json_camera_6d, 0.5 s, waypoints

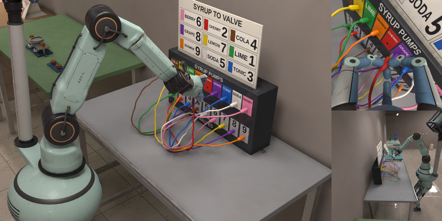R 141 -91 1780, 41 6 91, 89 18 -41, 13, tips 0 -16 132, 11 5 132, -13 9 132. Base. Camera 1101, 0 -85 -52
{"arm": {"position": [0.141, -0.091, 1.780], "rotation": [0.188, -0.982, -0.025, 0.894, 0.182, -0.410], "gripper": 0.013, "thumb": [0.000, -0.016, 0.132], "index": [0.011, 0.005, 0.132], "middle": [-0.013, 0.009, 0.132]}, "base": [0.000, 0.000, 0.000]}

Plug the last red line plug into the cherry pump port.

{"arm": {"position": [0.129, -0.090, 1.834], "rotation": [0.319, -0.944, 0.083, 0.828, 0.235, -0.509], "gripper": 0.000, "thumb": [0.000, -0.007, 0.126], "index": [0.008, 0.005, 0.131], "middle": [-0.003, -0.004, 0.122]}, "base": [0.000, 0.000, 0.000]}
